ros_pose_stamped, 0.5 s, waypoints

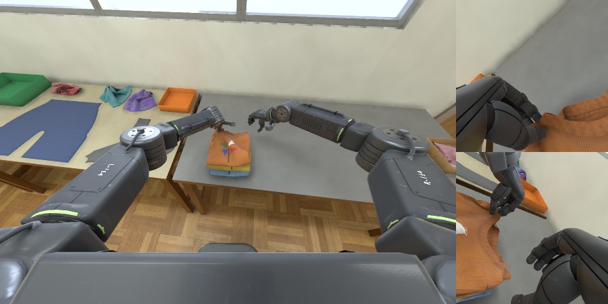R 650 -129 936, 10 10 -99, 74 66 14, 41, tips 12 12 104, 18 66 105, 3 66 105, -10 67 102, -23 68 92. L 691 45 876, 3 1 -100, -100 0 -3, 3, tips 13 -31 105, 18 -47 105, 4 -47 105, -11 -46 102, -23 -48 92. Base. Head 0 54. Camera 128 -1 1461, 58 0 -82, 0 -100 0
right_pose: {position: {x: 0.6505, y: -0.1288, z: 0.9359}, orientation: {x: 0.410, y: 0.909, z: 0.066, w: 0.028}}
right_gripper: {position: 0.0414}
right_thumb: {thumb_x: 0.0120, thumb_y: 0.0123, thumb_z: 0.1044}
right_index: {index_x: 0.0177, index_y: 0.0663, index_z: 0.1053}
right_middle: {middle_x: 0.0032, middle_y: 0.0664, middle_z: 0.1052}
right_ring: {ring_x: -0.0104, ring_y: 0.0670, ring_z: 0.1023}
right_little: {little_x: -0.0235, little_y: 0.0682, little_z: 0.0919}
left_pose: {position: {x: 0.6910, y: 0.0448, z: 0.8761}, orientation: {x: -0.707, y: 0.708, z: -0.007, w: 0.011}}
left_gripper: {position: 0.0033}
left_thumb: {thumb_x: 0.0128, thumb_y: -0.0313, thumb_z: 0.1045}
left_index: {index_x: 0.0178, index_y: -0.0472, index_z: 0.1052}
left_middle: {middle_x: 0.0035, middle_y: -0.0473, middle_z: 0.1052}
left_ring: {ring_x: -0.0108, ring_y: -0.0464, ring_z: 0.1023}
left_little: {little_x: -0.0235, little_y: -0.0481, little_z: 0.0919}
base: {forward: 0.0000, left: 0.0000, turn_left: 0.000}
head: {pan: 0.001, tilt: 0.951}

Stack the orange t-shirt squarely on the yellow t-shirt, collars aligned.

right_pose: {position: {x: 0.6505, y: -0.1290, z: 0.9359}, orientation: {x: 0.410, y: 0.909, z: 0.066, w: 0.028}}
right_gripper: {position: 0.0417}
right_thumb: {thumb_x: 0.0121, thumb_y: 0.0121, thumb_z: 0.1044}
right_index: {index_x: 0.0177, index_y: 0.0664, index_z: 0.1053}
right_middle: {middle_x: 0.0032, middle_y: 0.0664, middle_z: 0.1051}
right_ring: {ring_x: -0.0104, ring_y: 0.0671, ring_z: 0.1023}
right_little: {little_x: -0.0235, little_y: 0.0683, little_z: 0.0919}
left_pose: {position: {x: 0.7003, y: 0.0433, z: 0.8775}, orientation: {x: -0.685, y: 0.725, z: -0.052, w: 0.051}}
left_gripper: {position: 0.0239}
left_thumb: {thumb_x: 0.0129, thumb_y: -0.0215, thumb_z: 0.1041}
left_index: {index_x: 0.0177, index_y: -0.0573, index_z: 0.1052}
left_middle: {middle_x: 0.0036, middle_y: -0.0571, middle_z: 0.1051}
left_ring: {ring_x: -0.0109, ring_y: -0.0578, ring_z: 0.1022}
left_little: {little_x: -0.0233, little_y: -0.0581, little_z: 0.0919}
